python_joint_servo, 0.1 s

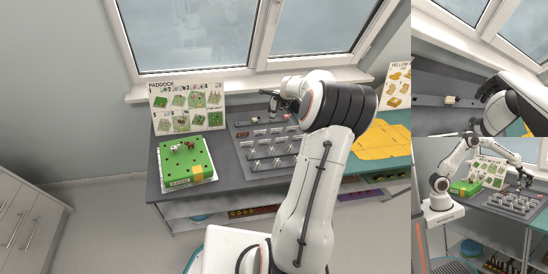R joints 8 37 85 -11 25 -1, 801 -95 120, -1 -1 -100, 98 -18 -1, 52, tips 21 30 177, 34 103 178, 9 103 178, -14 57 94, -30 56 85. Torso joints 540. Base. Camera 19 167 783, 64 9 -76, 14 -99 0
arm.servo_j([0.147, 0.651, 1.478, -0.185, 0.439, -0.021])
arm.gripper.move(0.052)
arm.move_thumb(0.021, 0.030, 0.177)
arm.move_index(0.034, 0.103, 0.178)
arm.move_middle(0.009, 0.103, 0.178)
arm.move_ring(-0.014, 0.057, 0.094)
arm.move_little(-0.030, 0.056, 0.085)
torso.move(0.540)
base.move(0.000, 0.000, 0.000)

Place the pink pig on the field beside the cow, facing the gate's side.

arm.servo_j([0.206, 0.706, 1.396, 0.114, 0.480, -0.463])
arm.move_middle(0.009, 0.102, 0.178)
arm.move_little(-0.030, 0.056, 0.084)
